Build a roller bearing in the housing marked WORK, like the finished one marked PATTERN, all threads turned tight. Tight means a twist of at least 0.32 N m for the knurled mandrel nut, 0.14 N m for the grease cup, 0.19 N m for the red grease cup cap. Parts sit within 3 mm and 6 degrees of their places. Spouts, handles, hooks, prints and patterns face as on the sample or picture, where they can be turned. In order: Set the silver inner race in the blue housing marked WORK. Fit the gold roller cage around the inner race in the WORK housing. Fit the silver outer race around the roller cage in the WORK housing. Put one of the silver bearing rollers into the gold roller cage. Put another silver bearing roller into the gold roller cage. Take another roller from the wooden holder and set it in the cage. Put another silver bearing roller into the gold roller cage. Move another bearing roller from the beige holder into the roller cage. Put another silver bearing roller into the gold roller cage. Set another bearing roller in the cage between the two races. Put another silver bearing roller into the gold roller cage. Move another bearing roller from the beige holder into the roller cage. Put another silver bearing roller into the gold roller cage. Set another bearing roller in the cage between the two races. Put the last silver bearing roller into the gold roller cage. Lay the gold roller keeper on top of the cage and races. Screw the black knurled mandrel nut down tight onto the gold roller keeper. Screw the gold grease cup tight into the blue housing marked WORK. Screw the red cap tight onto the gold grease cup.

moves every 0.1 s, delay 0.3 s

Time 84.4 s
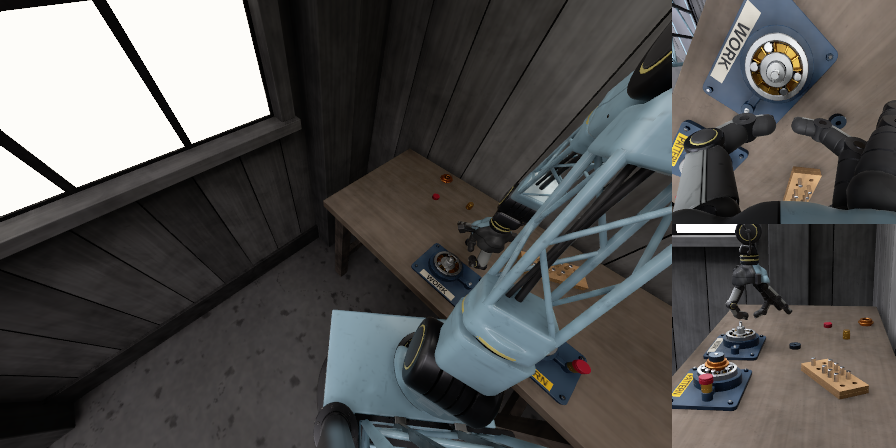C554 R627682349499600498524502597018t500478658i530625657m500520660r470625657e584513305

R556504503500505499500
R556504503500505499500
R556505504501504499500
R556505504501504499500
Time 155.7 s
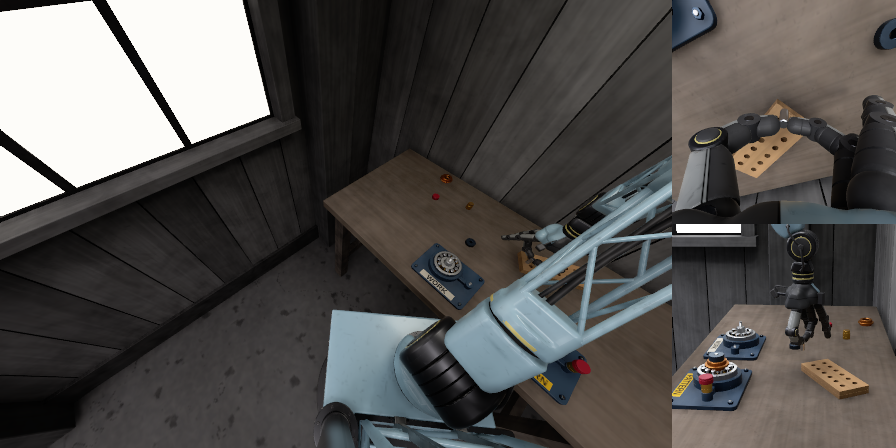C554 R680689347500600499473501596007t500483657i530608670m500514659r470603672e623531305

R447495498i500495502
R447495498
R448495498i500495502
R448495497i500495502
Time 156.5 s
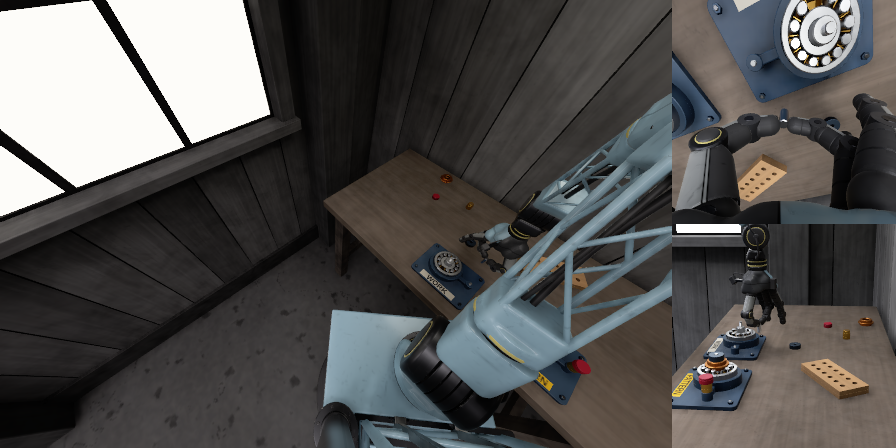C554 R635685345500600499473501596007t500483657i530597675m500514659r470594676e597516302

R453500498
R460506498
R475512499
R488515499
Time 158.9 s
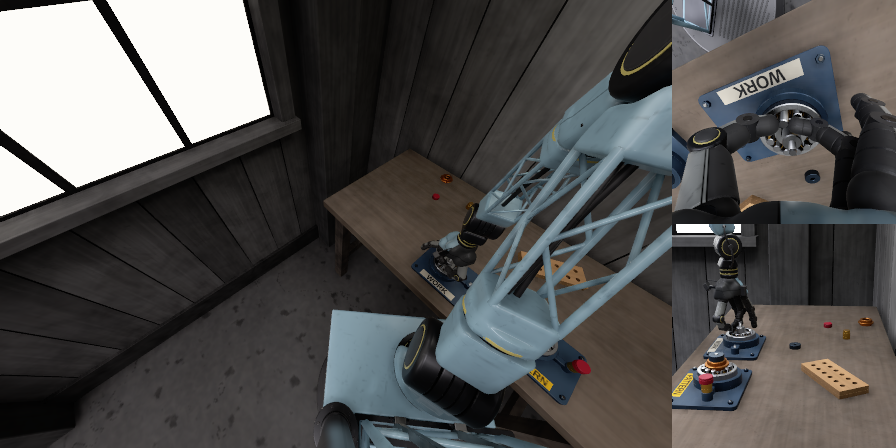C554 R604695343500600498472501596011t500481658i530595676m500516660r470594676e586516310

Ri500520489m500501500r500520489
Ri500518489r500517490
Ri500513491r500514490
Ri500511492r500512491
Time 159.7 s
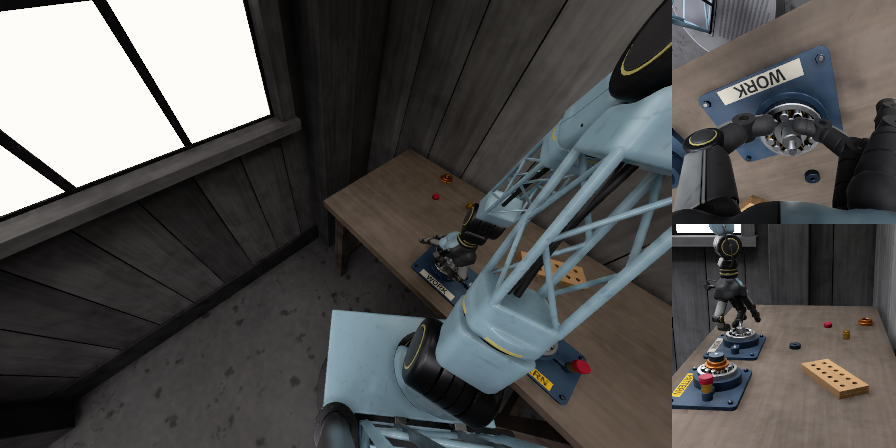C554 R604694343500600498472501596019t500477658i530621660m500520660r470621660e586516310

R500490500t500489500m500511500
R500491499t500499500m500500501r500501499
R500494500t500499500m500500501
Rt500497500m500502500
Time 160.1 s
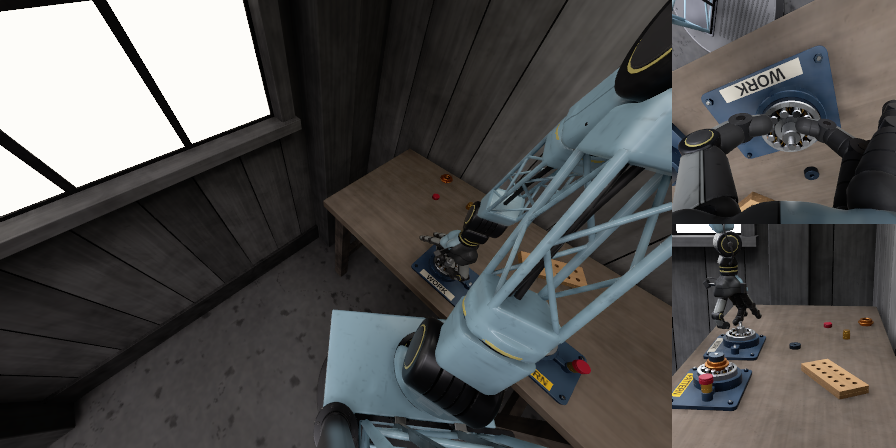C554 R604692343500600499472501596031t500472658i530624657m500526660r470624658e584515308

Rt500493501m500508500r500502498
Rt500490507m500511506
Rt500488512m500511511
Rt500490512m500509511
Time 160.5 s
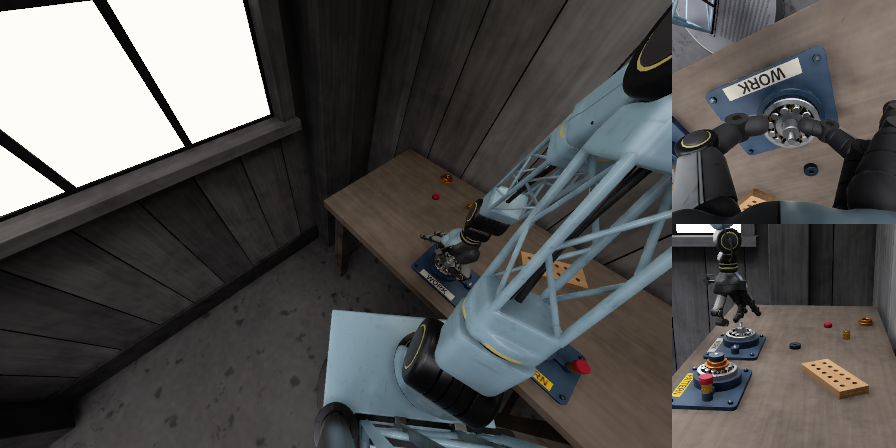C554 R604690343500600499472501596037t500468657i530625657m500529660r470623659e583513305

hold
Rt500496504
Rt500499501m500500501
Rt500499500
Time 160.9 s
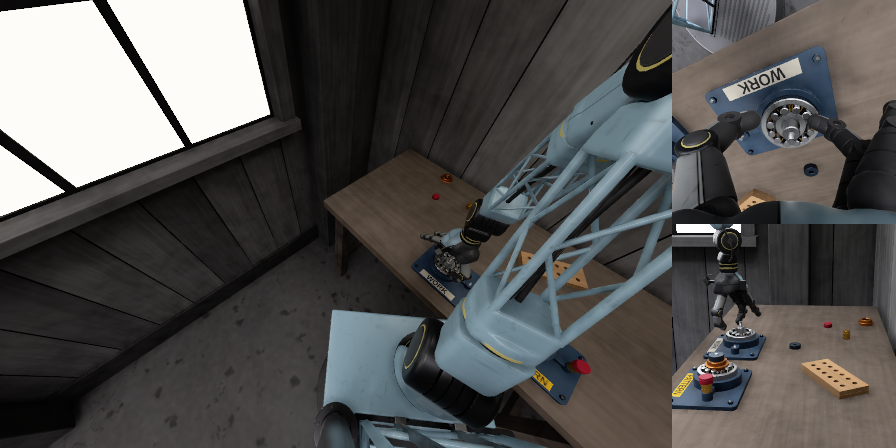C554 R604690343500600498472501596064t500456669i530625657m500543671r470623659e583513305

Rt500502499
hold
Rt500502499
hold
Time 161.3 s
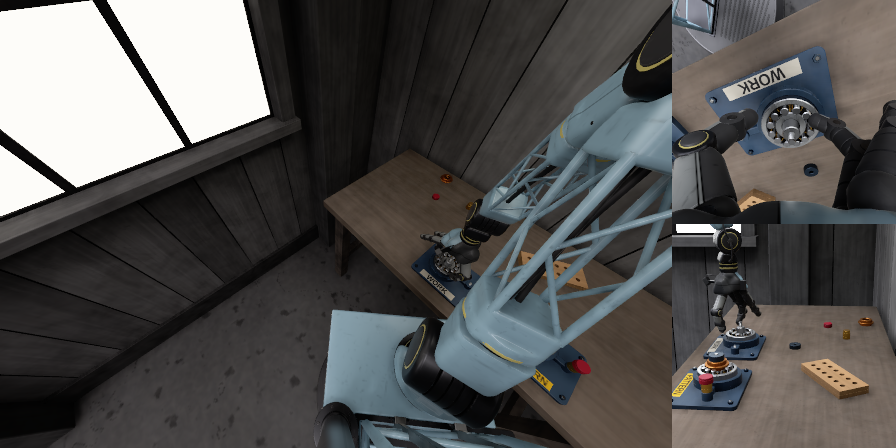C554 R604690343500600498472501596067t500453672i530625657m500543673r470623659e583513305

hold
R506500505500498500500
R512500510500495500500
R514501513501493500500
R513502512501493500500
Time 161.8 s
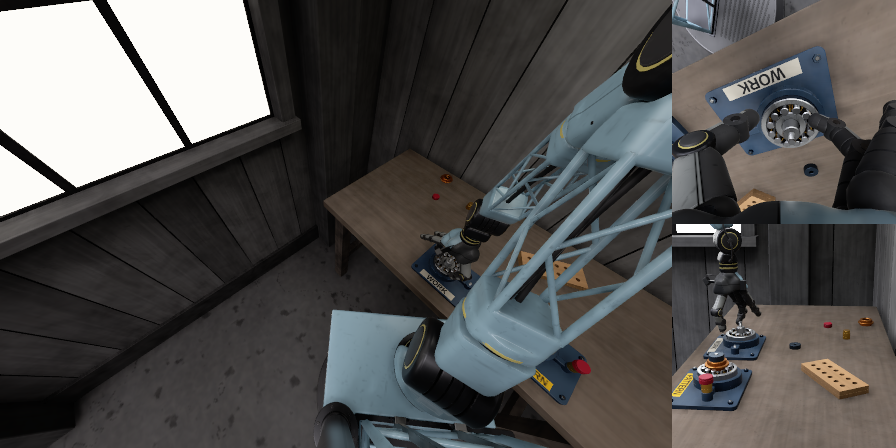C554 R604690343500600498472501596065t500455671i530625657m500543673r470623659e583513305

R509504507500495500500
R504507503500497500500
R501508501
R500507500
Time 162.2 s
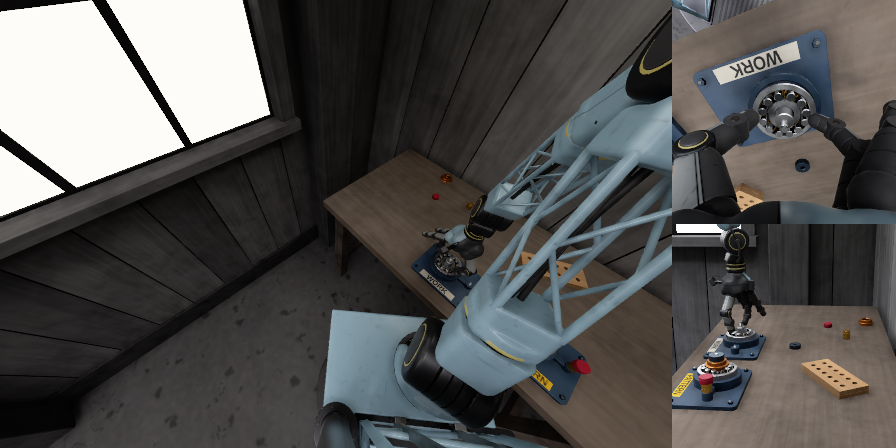C554 R609690348500600499464501593065t500455671i530625657m500543673r470623659e587515307

R500505500
hold
Rt500499500
hold
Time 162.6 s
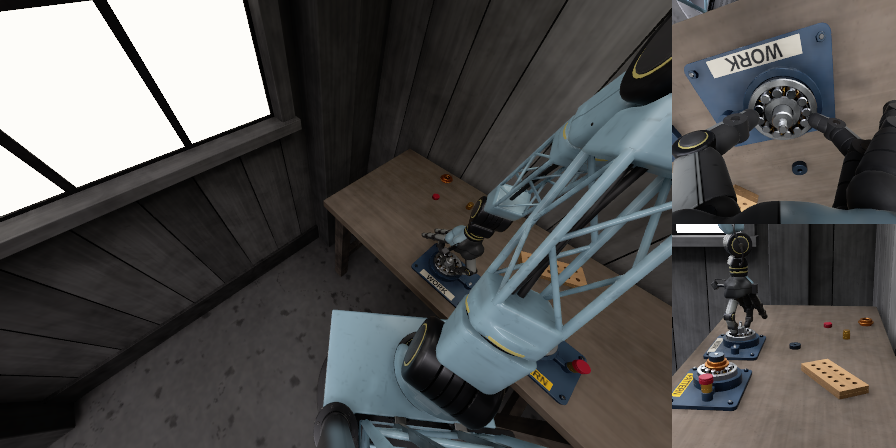C554 R610693349499600499461501592065t500455671i530625657m500543673r470623659e589517310

hold
R500502500500498500500
R500502500500495500500t500499501m500500501
R499502499500494500500
R500502499500494500500
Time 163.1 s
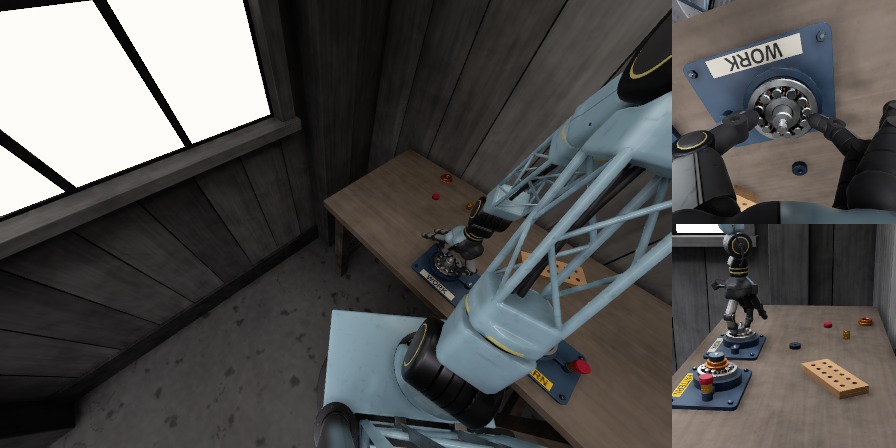C554 R610693349500600499461501592065t500455671i530625657m500543673r470623659e589517310

R500502500
hold
hold
R500502500500497500500
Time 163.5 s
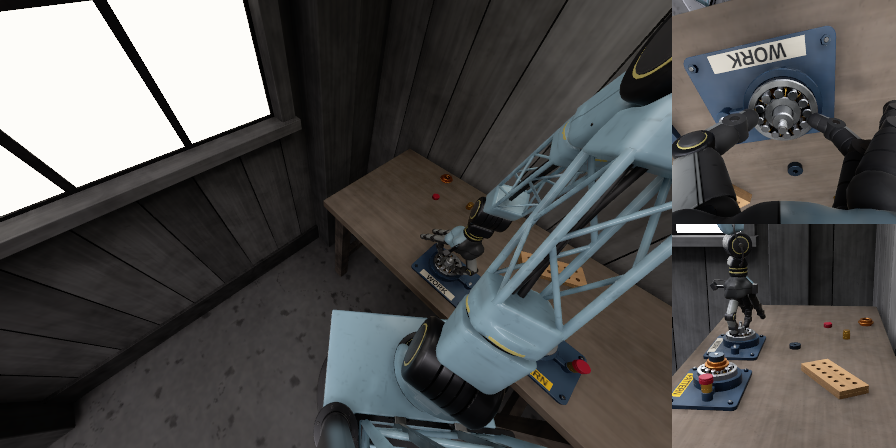C554 R610693349500600499455501589066t500454671i530625657m500543673r470623659e590517310

R500502500500496500500
R500502500500497500500m500501501
Rt500501501
Rt500501500
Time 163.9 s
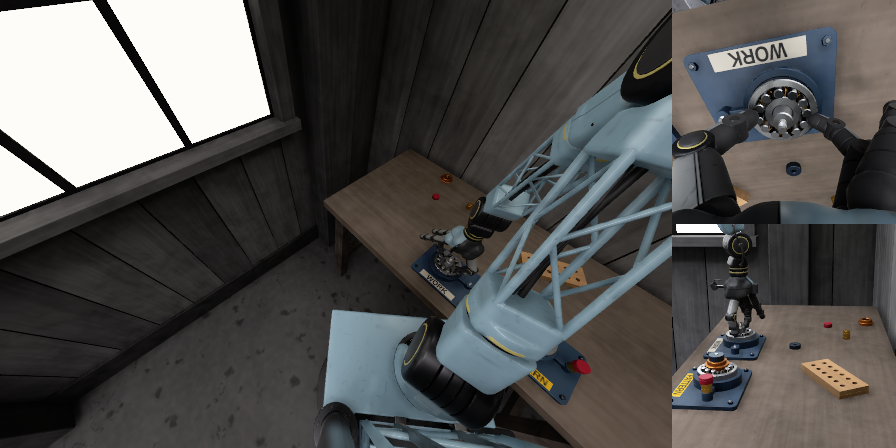C554 R610693349500600499453501588066t500454671i530625657m500543673r470623659e590517310

hold
R500501500
R500493500
R501484503
R505480516m500499500
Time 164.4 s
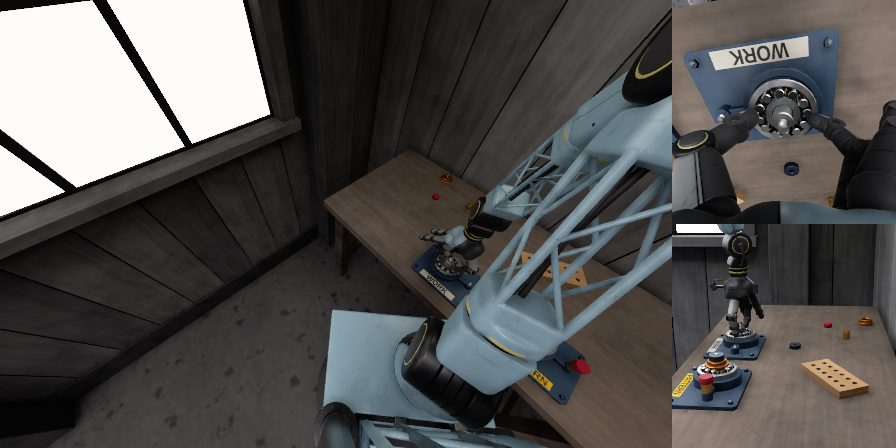C554 R610693349500600499451501587066t500454671i530625657m500543673r470623659e590517309

R509482531500499500500t500502497m500498497r500502498
R513491543500498501500t500505492m500495492
R515498548500498500500
R516501550500498500500t500504494m500496493
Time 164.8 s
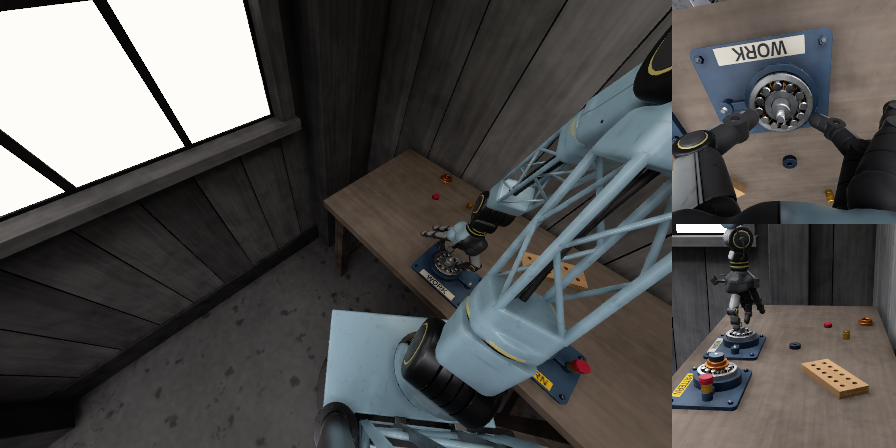C554 R610689350500600499451501587066t500454671i530625657m500544674r470623659e588515306

R515502551500498500500t500502496m500495492
R516502551501498500500m500496494
R516502551501498500500t500501497
R515502551501497500500t500501497
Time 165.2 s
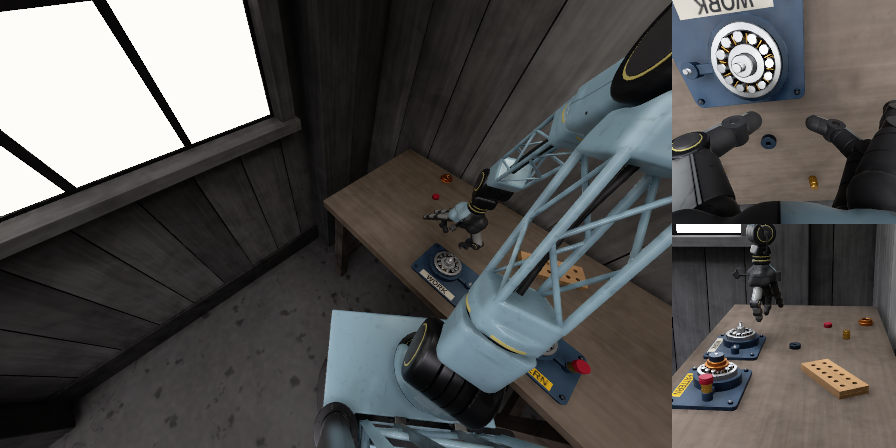C554 R617686371500600499448501586055t500460664i530625657m500538666r470622660e591519314

R515502551t500500502i500499501m500497499r500502498
R515502551501498499500t500499502i500501500m500501500r500503497
R515502551501498499500t500501499m500501500r500504496
R515502551501497499500t500501498
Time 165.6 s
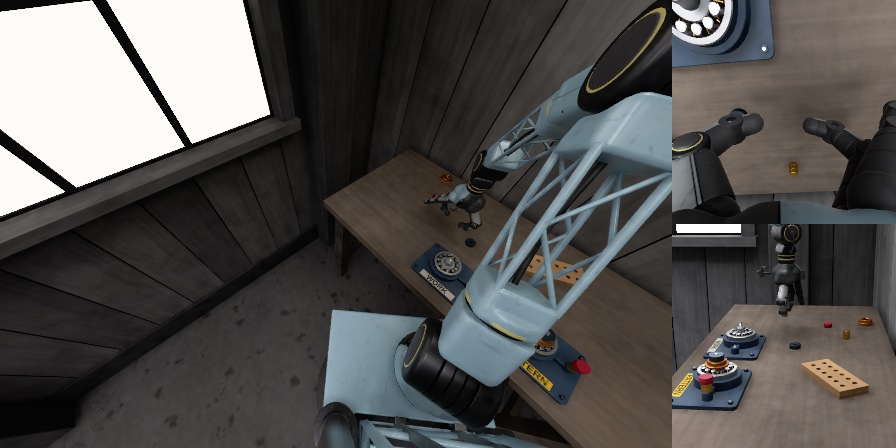C554 R624687394499600498445501584048t500462659i530625657m500534660r470622660e597528325

R516501551t500501498i500499501e506527528
R516501551501498500500e506529528
R515502551501498500500
R516502551501498500500
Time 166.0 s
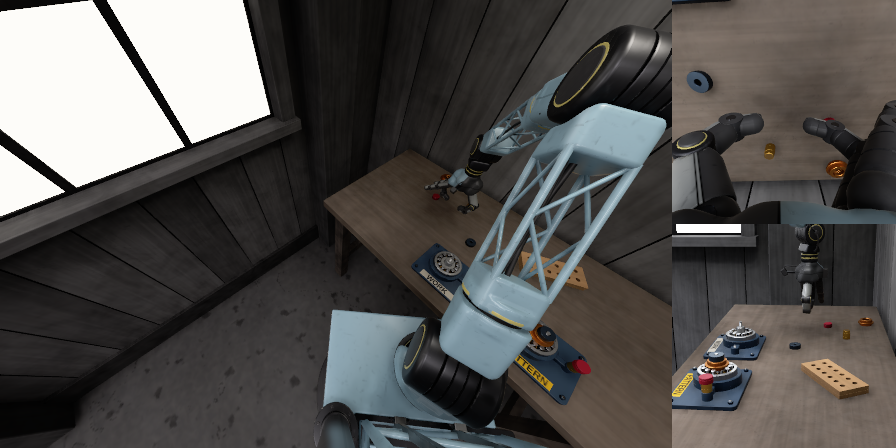C554 R630687413500600498443501582048t500462659i530625657m500534660r470621660e601538337

R516502551501497499500
R516502551
R515502550501498500500
R514503546501498500500
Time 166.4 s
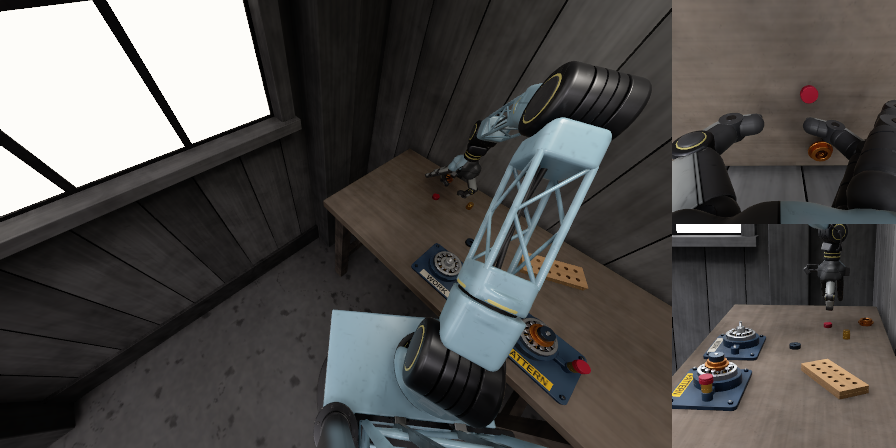C554 R637688438499600498440501580048t500463658i530624657m500534660r470622660e604552350

R513504542501498499500
R511508539501498499500
R510516535
R508522526
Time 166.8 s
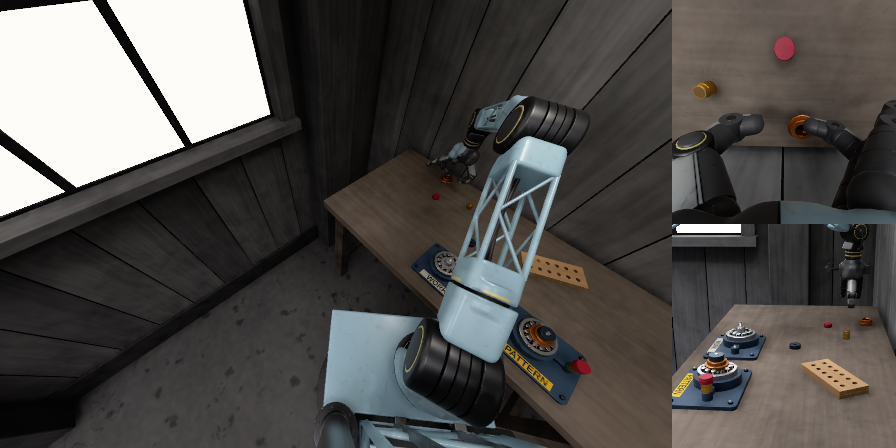C554 R644689459500600498437501578048t500463658i530624657m500534660r470622660e607572361

R504522513
R502516504
R501507500
R500502500
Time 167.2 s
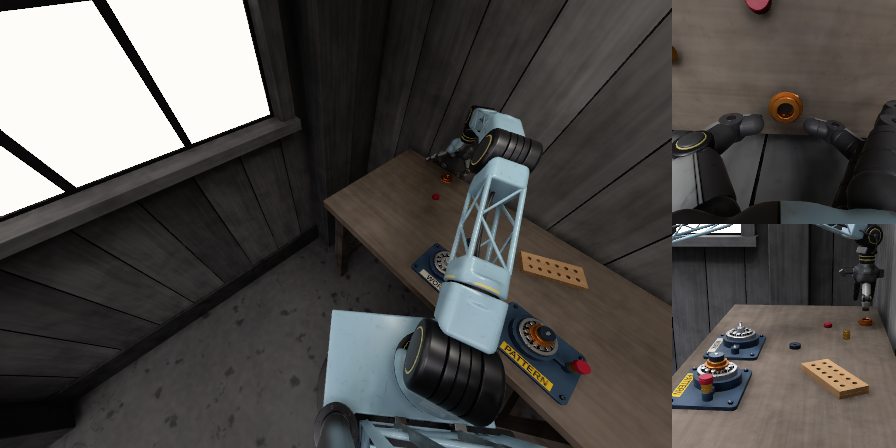C554 R648695474500600498436501577048t500463658i530624657m500534660r470622660e607594371

hold
hold
R501506500
R501512499
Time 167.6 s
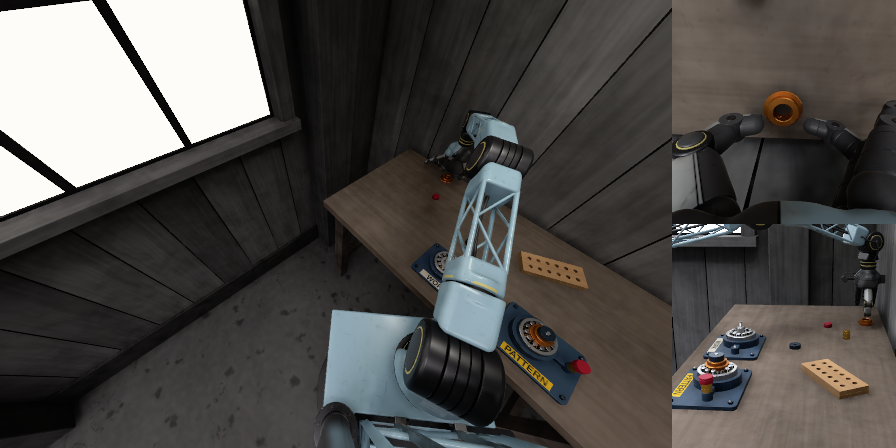C554 R648700475500600499436501577048t500463658i530624657m500535660r470622660e608598372

R501514499
R501510500
R500505500
hold
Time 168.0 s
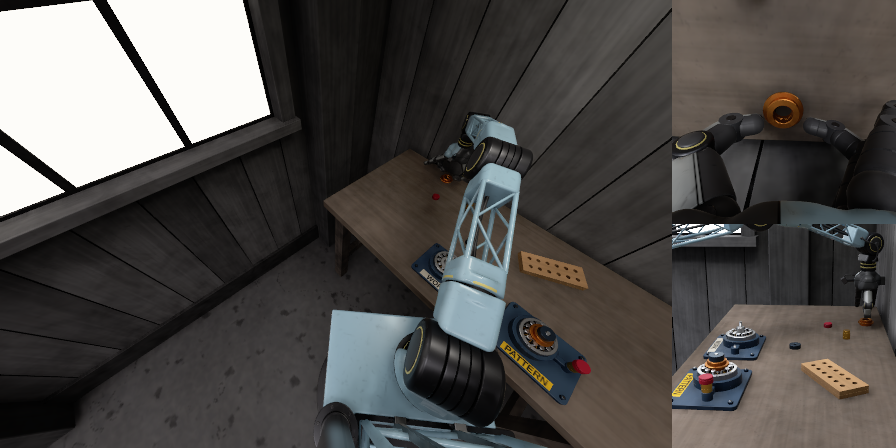C554 R649702475500600499436501577048t500463658i530624657m500534660r470622660e608599372

hold
Rt500501500m500498500r500503497
Rt500505500m500495500
Rt500508500
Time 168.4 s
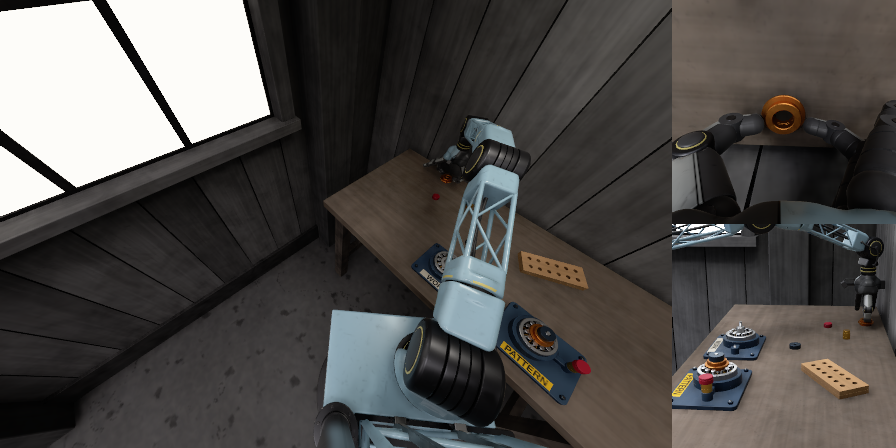C554 R649705475500600499436501577048t500463658i530624657m500535660r470622660e608601372

R500500500t500509500m500495500
Rt500501500m500495500
Rt500502498m500495498
Rt500507497i500497503m500487495r500500499
Rt500512494i500493506m500481491r500497503
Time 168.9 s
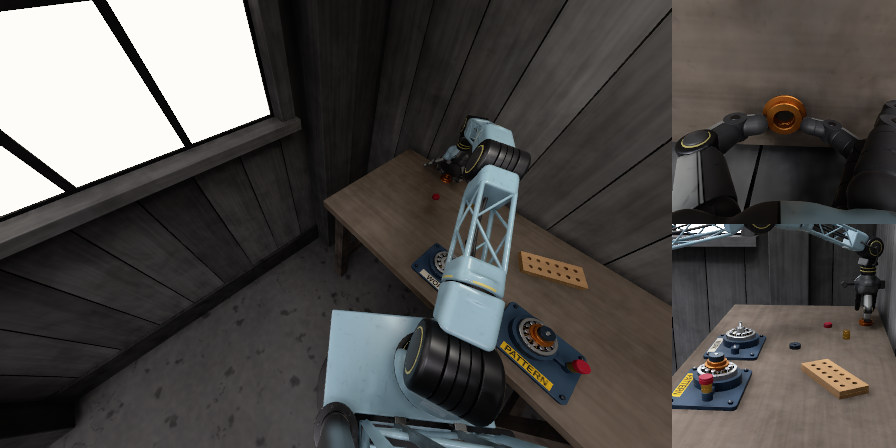C554 R649705475500600499436501577040t500468659i530624657m500531660r470621661e608601372

R500499500t500513494i500491508m500480491r500494505
R500493500t500514494i500492506r500494505
R499485498i500492506r500493505
R497477490i500493505
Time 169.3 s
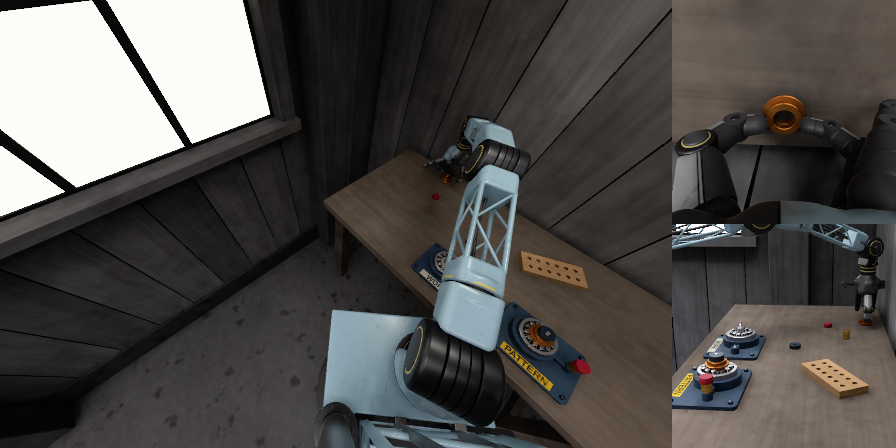C554 R649705475500600499436501577040t500467658i530622660m500530660r470617663e608601372

R494474481r500496503e496456489
R492479471r500495503
R489486464
R487489457i500502499r500499501
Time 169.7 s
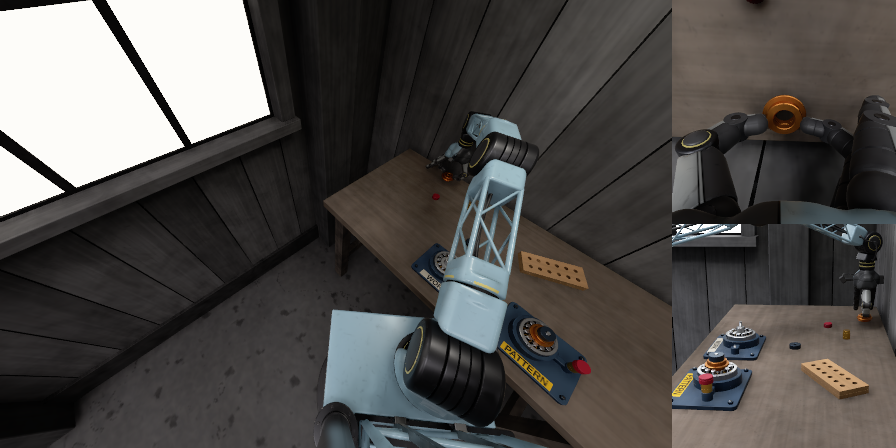C554 R648699472501600499436501577039t500468659i530607671m500531660r470610669e608595371

R485489452r500497501
R483490449
R484491448
R485491449r500495502
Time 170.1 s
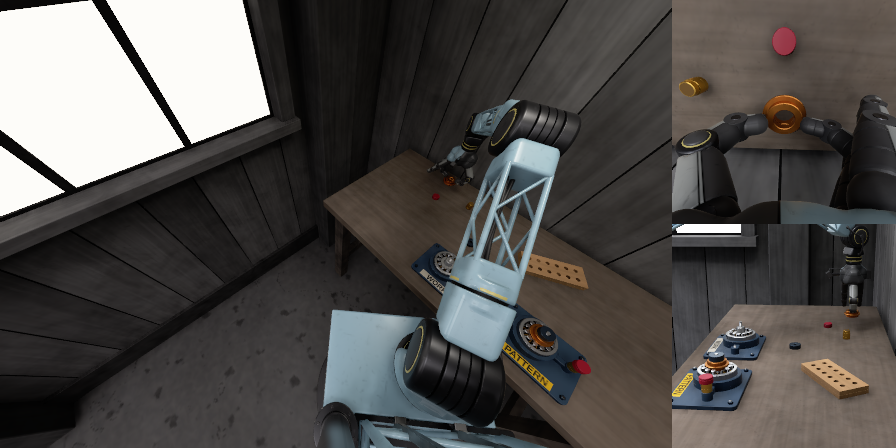C554 R643693456501600500436501577039t500468659i530607671m500531660r470607671e606572362

R484490449r500494503
R483490448
R484490448r500495502
R485490448
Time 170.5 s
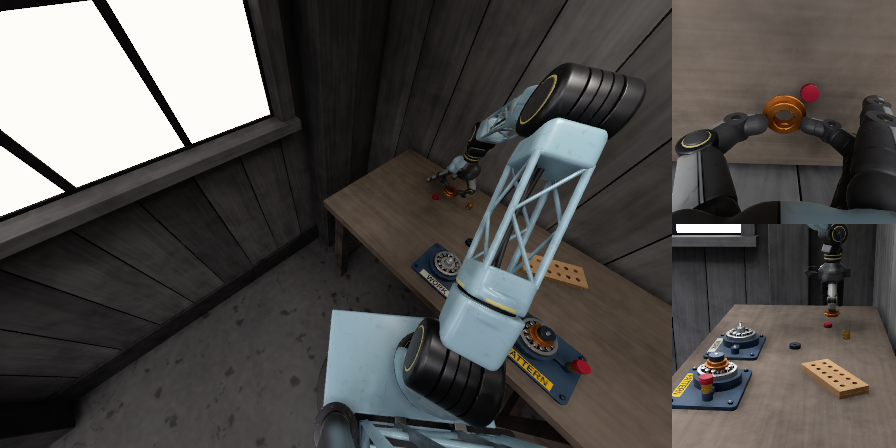C554 R636689433501600500436501577039t500468659i530608670m500531660r470601673e603551349

R485491449
R484491449
R484491449
R485490448499500501500
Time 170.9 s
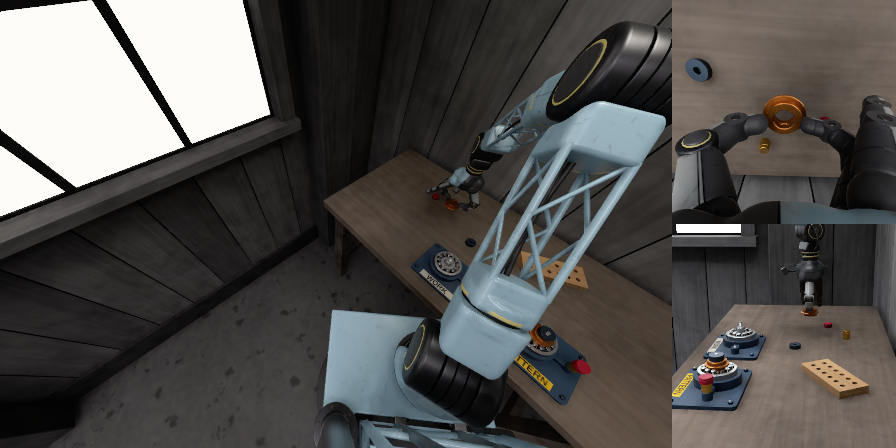C554 R629685411501600500436500577039t500468659i530608670m500531660r470595676e599536335

R485490449
R484491449
R484491449
R484491449
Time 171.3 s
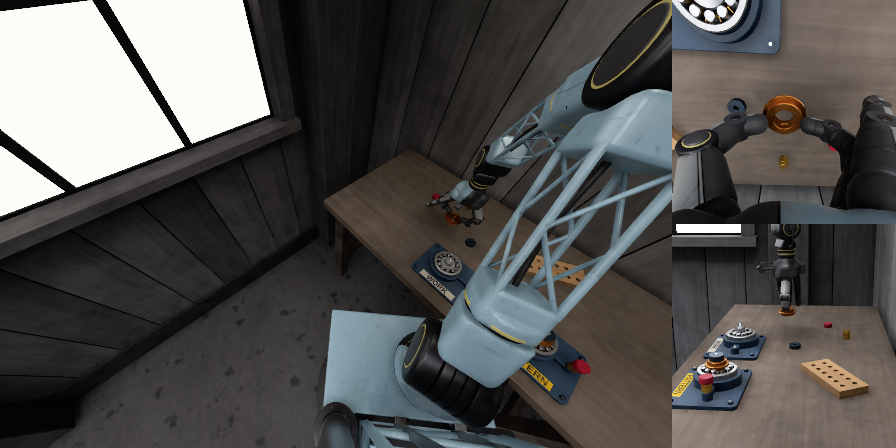C554 R623682391500600500436500577039t500468659i530608670m500531660r470595676e594524322

R485490448
R485493451
R486498455
R490506466
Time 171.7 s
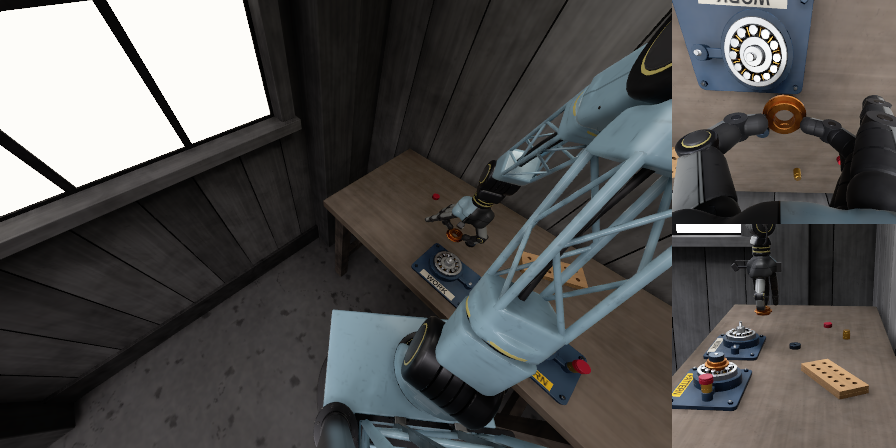C554 R616678366500600500436500577039t500468659i530608670m500531660r470595676e587515307

R495513482
R498513493
hold
hold
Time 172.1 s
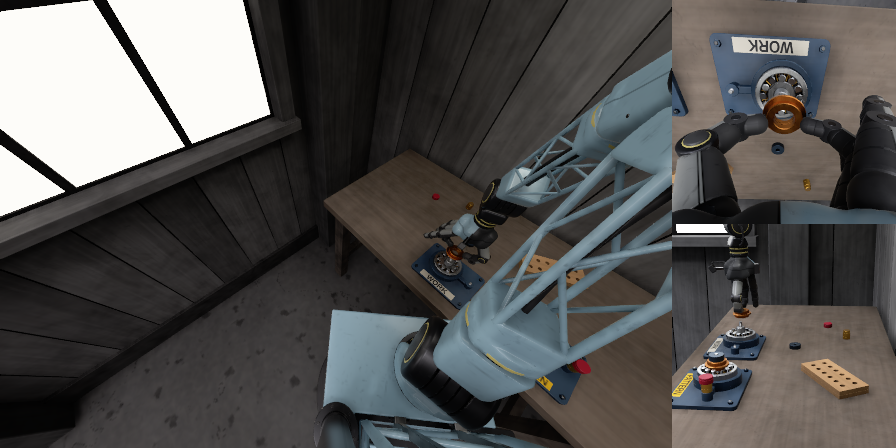C554 R610678350500600500436500577039t500468659i530608670m500531660r470595676e582510296

hold
hold
hold
R500507500
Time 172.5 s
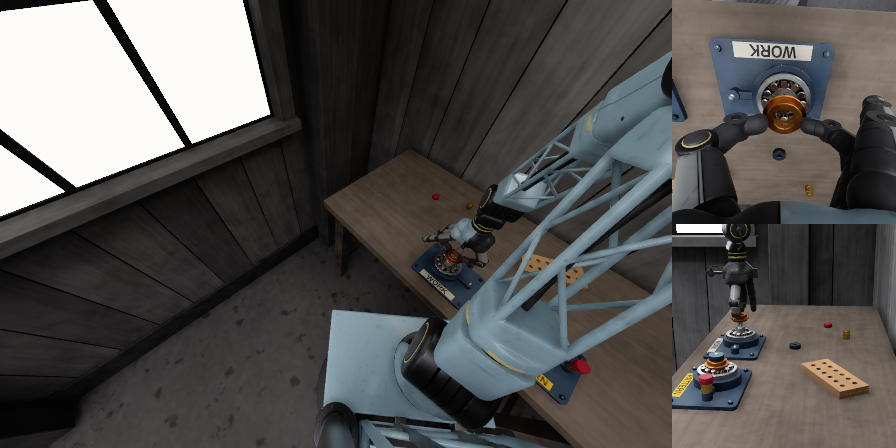C554 R610681348500600499436500577039t500468659i530608670m500531660r470595676e584511298

R501513501499500499500
R501514501
R500510500
R500509499
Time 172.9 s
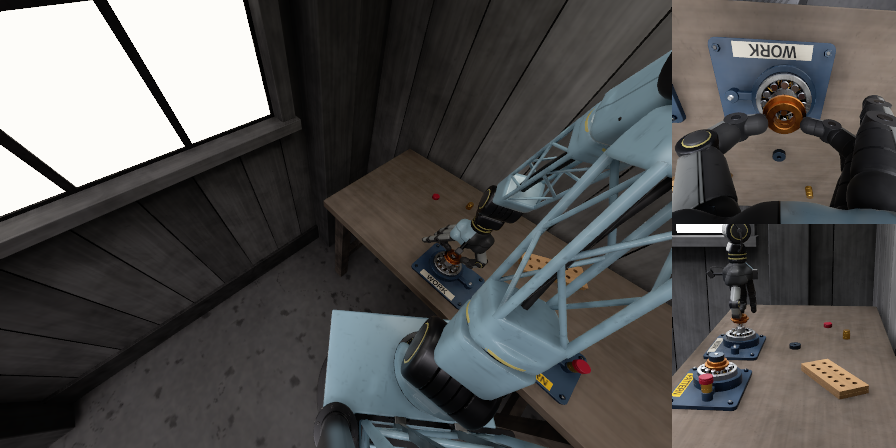C554 R610683349500600499436501577039t500468659i530608670m500531660r470595676e585511299

R501510500
R500510500
R500510500t500510495m500484493
R500507500t500504498m500494498
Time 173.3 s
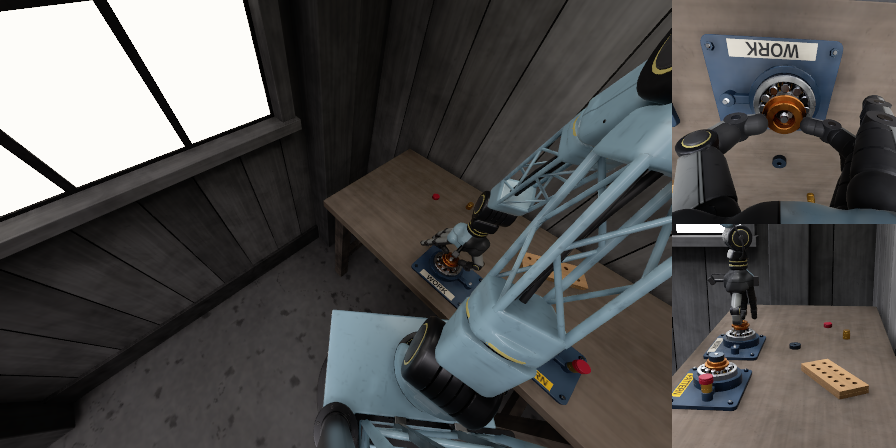C554 R610688349500600498436502577039t500468659i530608670m500531660r470595676e587514304

Rt500499500m500501500
hold
Rt500499500
Rt500498500m500502500
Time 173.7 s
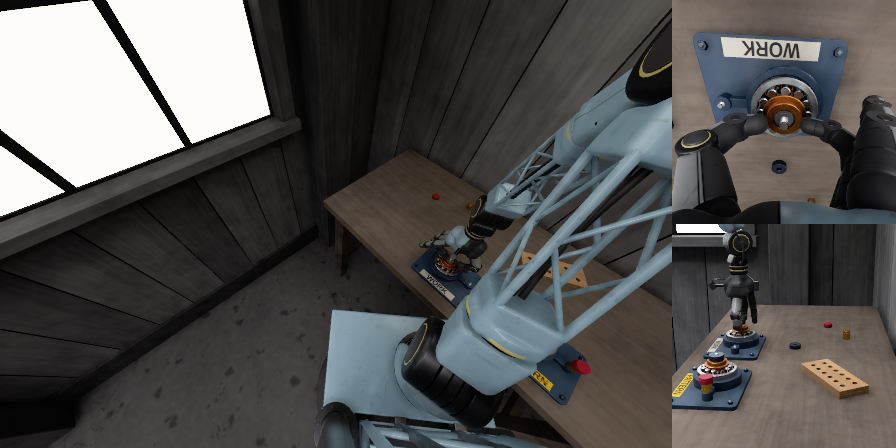C554 R610692348500600498436502577040t500468659i530608670m500531660r470595676e589516308

Rt500496500i500501499m500504500r500502499
Rt500496500i500508494r500515492
Ri500512491m500502500r500520489
Ri500511492r500517490
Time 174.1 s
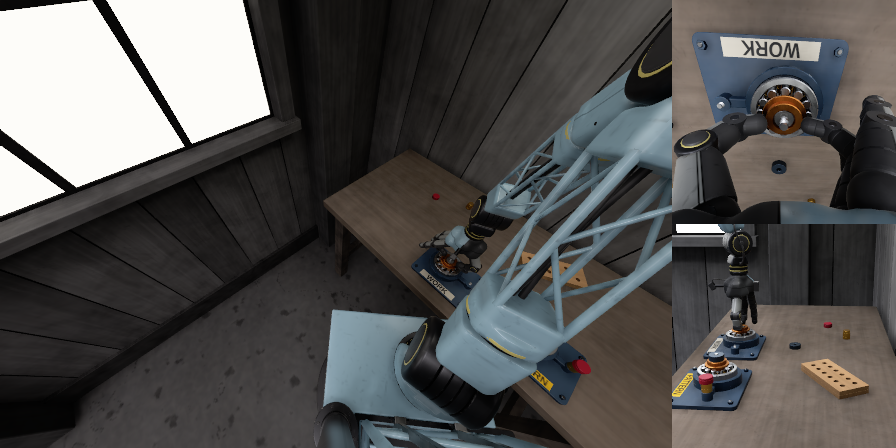C554 R610692349500600498436502577042t500466659i530608670m500532660r470595676e589516308

R500498500i500509492r500514490
R500492500t500500499i500506495r500511491
R500485500r500509493
R500482500
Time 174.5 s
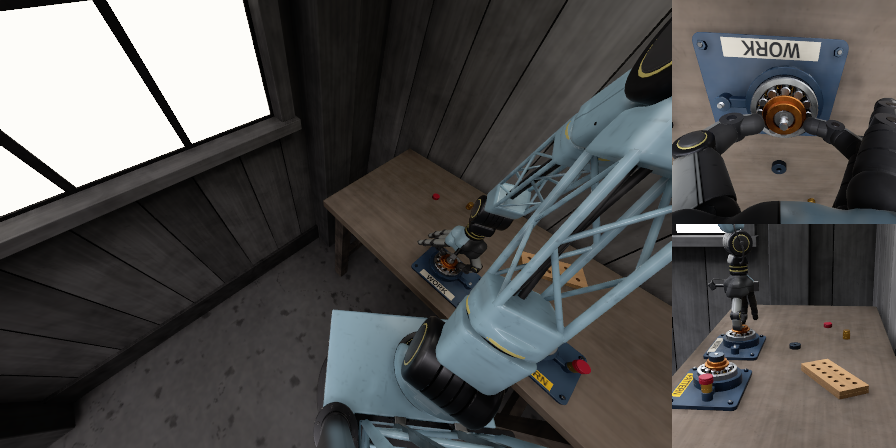C554 R610692349500600498436502577048t500463659i530619662m500535660r470613666e589516308

R500484500i500504497r500503498
R500491500
hold
hold
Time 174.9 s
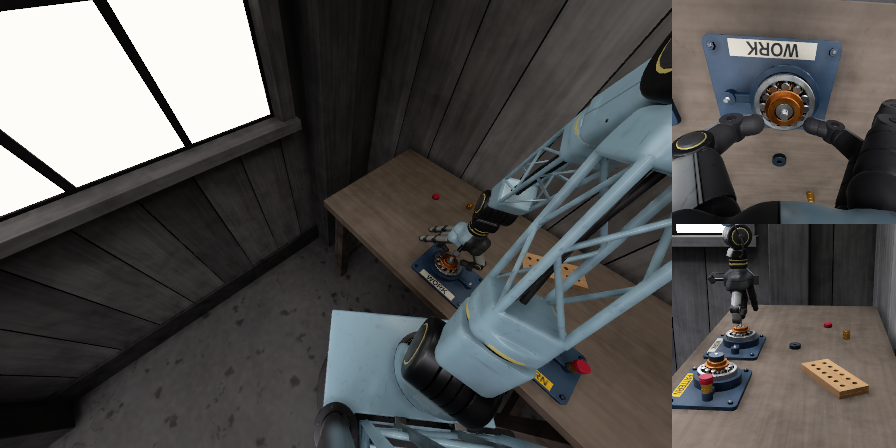C554 R611686349501600499436502577048t500463658i530623659m500535660r470624657e586513304

R501491501
R504484503500499500500
R515486511500495500500
R527495521500491500500
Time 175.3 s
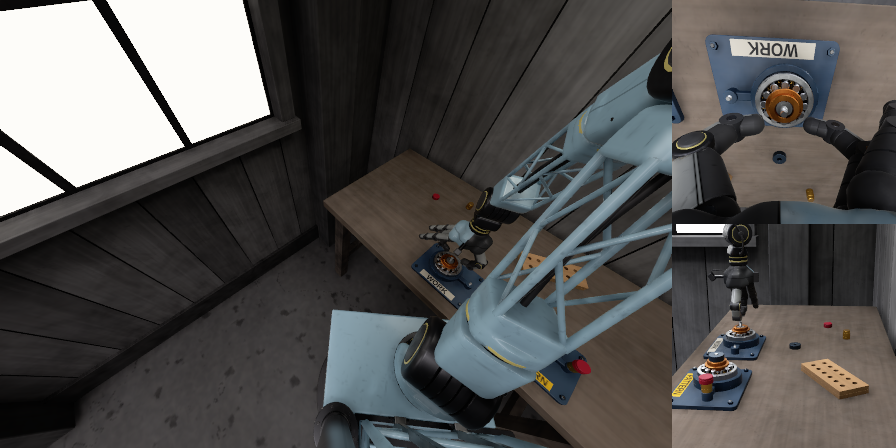C554 R610684349500600498436502577048t500463658i530625657m500535660r470625657e585512301

R536504529500488500500
R538509530500486500500
R539511531500485500500
R540513531501485500500
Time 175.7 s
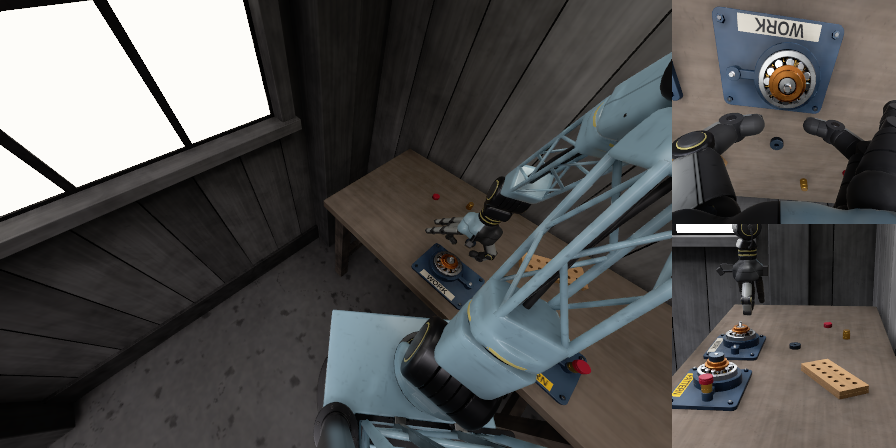C554 R619680355501600499429501570048t500463658i530625657m500535660r470625657e586512300

R538517530501485500500
R535522527501486500500
R527528522501488500500
R518531515501490500500
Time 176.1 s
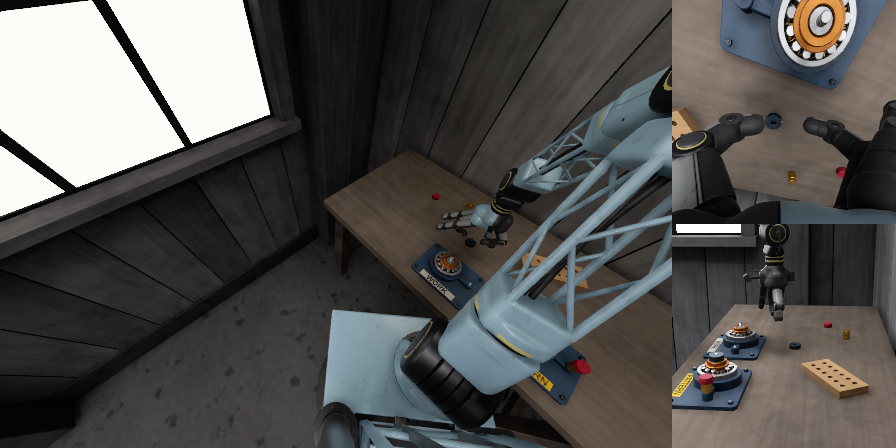C554 R633684367500600498417501555048t500463658i530625657m500535660r470625657e600520309

R509527507501494499500
R503521502
R500511500
R500503500500500500500
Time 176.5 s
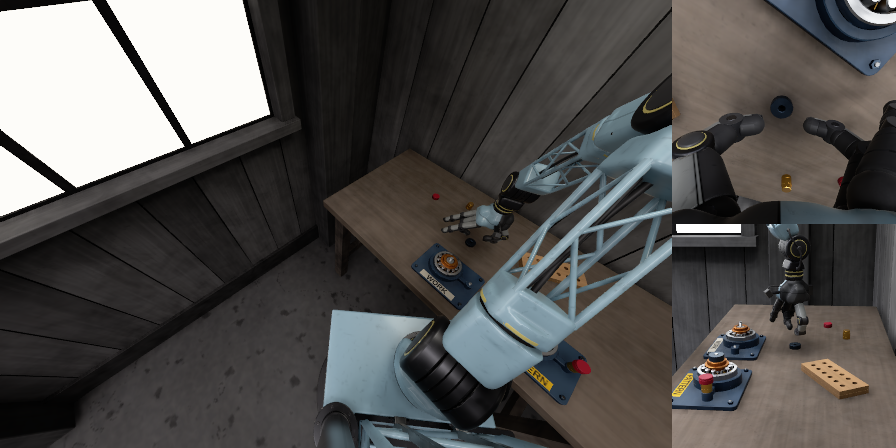C554 R646697377499600499407499537048t500463658i530625657m500535660r470625657e614532317

hold
hold
R499505500
R500511499
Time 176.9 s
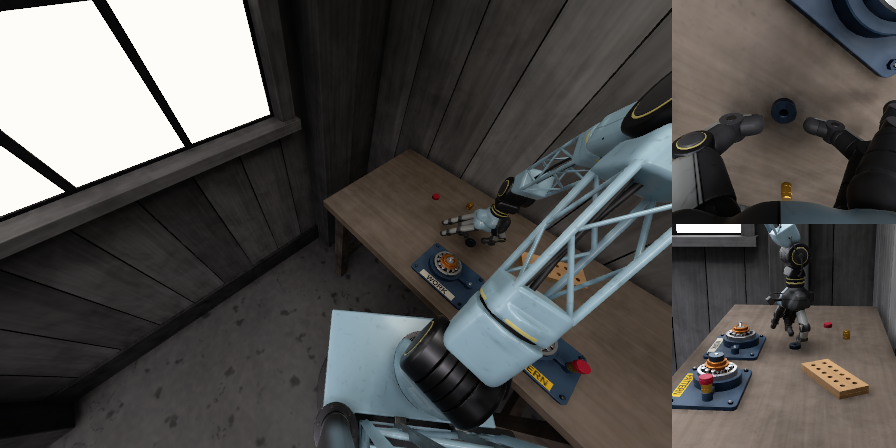C554 R646701377499600499407500537048t500463658i530625657m500535660r470625657e617535321

R500514499
R500514500
R500512500
R500509500t500501500m500498499
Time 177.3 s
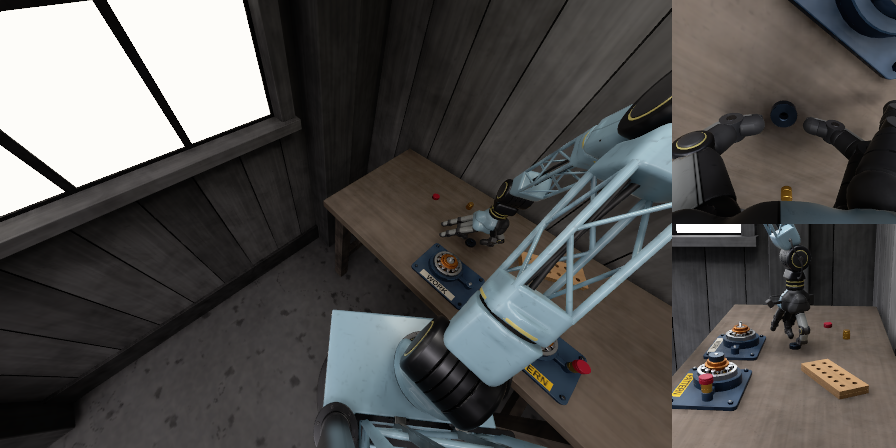C554 R646704377499600499407500537048t500463658i530625657m500535660r470625657e618536322

R500505500t500504500m500495499
Rt500508500m500492500
Rt500510500m500490500
Rt500502499i500499501m500496499r500499501
